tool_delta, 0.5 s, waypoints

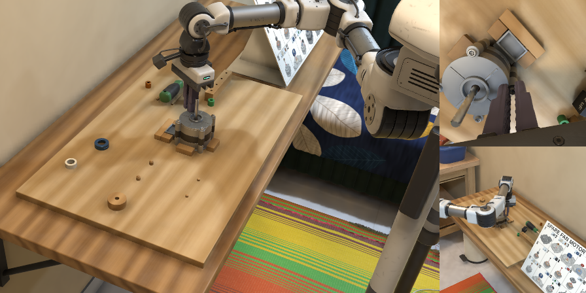R 2 801 1215, 0 100 0, -59 0 81, 8. Base. Camera 898, 6 60 80, 100 -9 0

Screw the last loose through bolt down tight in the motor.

R500500499500500475515 B499500500
